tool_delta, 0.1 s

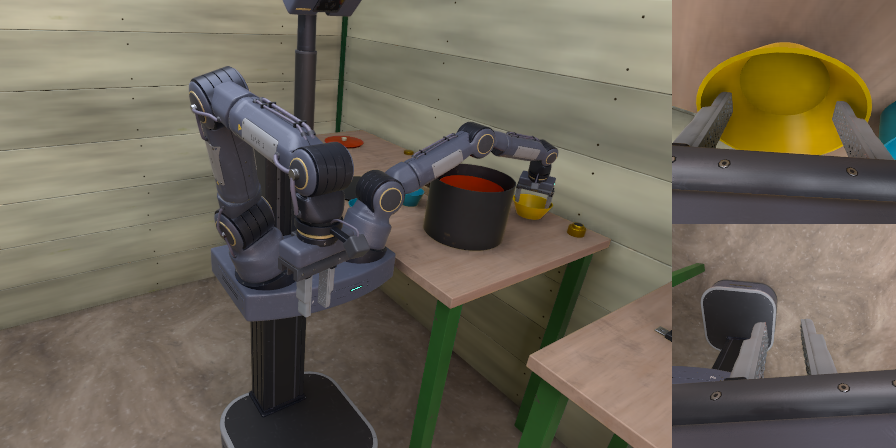R -8 434 596, 0 100 0, -73 0 -68, 30. L 749 625 1526, 17 94 29, -85 -1 53, 92. Base. Camera 681, 3 44 90, 100 -6 0

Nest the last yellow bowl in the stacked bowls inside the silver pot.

R500500500500500500500 L489503456499500497502 B500500500
